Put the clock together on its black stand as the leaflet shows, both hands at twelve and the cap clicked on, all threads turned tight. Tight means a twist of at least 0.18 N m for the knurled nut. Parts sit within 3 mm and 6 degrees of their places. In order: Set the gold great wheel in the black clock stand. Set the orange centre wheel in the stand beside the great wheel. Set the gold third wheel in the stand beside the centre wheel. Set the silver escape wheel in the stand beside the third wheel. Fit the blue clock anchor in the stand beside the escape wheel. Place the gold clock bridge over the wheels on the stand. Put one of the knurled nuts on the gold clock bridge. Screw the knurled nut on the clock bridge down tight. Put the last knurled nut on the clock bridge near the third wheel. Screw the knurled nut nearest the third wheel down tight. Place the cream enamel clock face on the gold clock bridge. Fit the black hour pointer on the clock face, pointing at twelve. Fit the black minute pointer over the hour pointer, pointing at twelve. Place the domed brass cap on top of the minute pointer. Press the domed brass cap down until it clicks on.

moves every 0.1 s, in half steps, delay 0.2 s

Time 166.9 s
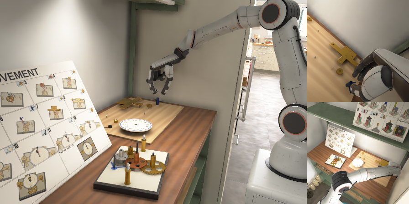C517 R512576558500600499403500523021t521545677i534587678m509587678r486557594l470555585e609483476

hold
R503502499
hold
hold
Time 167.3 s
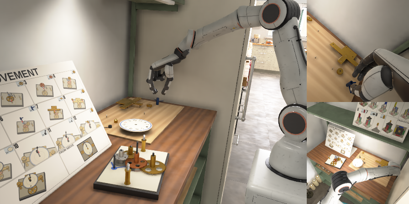C517 R512576558500600500403500523021t521545677i534587678m509587678r486557594l470555585e609483476

hold
R504510501
R503520499503500499500
R503530499
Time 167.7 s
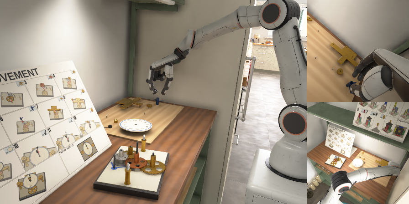C517 R512577558500600500403500523021t521545677i534587678m509587678r486557594l470555585e609483476

R502534501
R504534501
R504524501
R504512501
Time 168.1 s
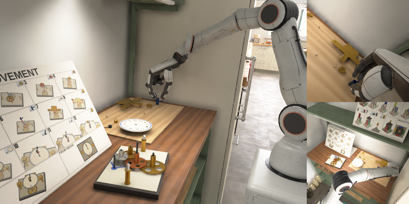C517 R512583557500600501403500523021t521545677i534587678m509587678r486557594l470555585e608483477

hold
hold
Rt500503500i500497500m500496500
Rt500505500i500495500m500494500
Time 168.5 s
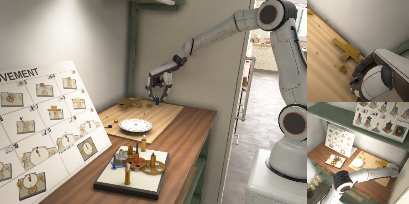C517 R512585557500600501403500523021t521545677i534587678m509587678r486557594l470555585e607484477

Rt500505500i500495500m500494499
Rt500505500i500495500m500494499
Rt500505500i500495500m500494500
Rt500505500i500495500
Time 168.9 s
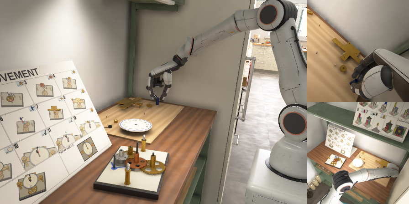C517 R512585557500600501403500523010t522550677i534582678m509581678r486557594l470555585e607484477

Rt499500500i500494500m499500500
Rt500504499i499498499m499498499r500500499l500500499
Rr500501497l500501497
Rt501506498i499499499m500496499r500500496
